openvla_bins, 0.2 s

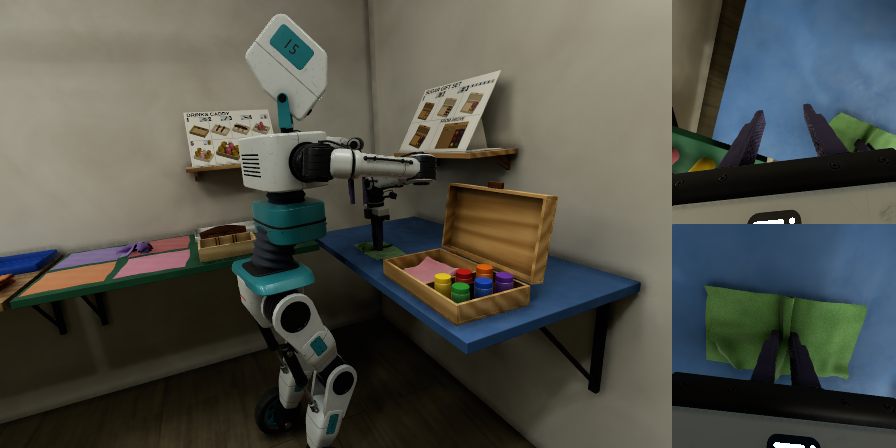R 167 91 1370, 8 97 23, 34 19 -92, 17. L 107 -102 1594, 7 97 23, 79 9 -60, 60. Base. Camera 1234, -8 -97 -23

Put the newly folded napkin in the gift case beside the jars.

128 128 128 128 128 128 33 128 128 128 128 128 128 119 128 128 128
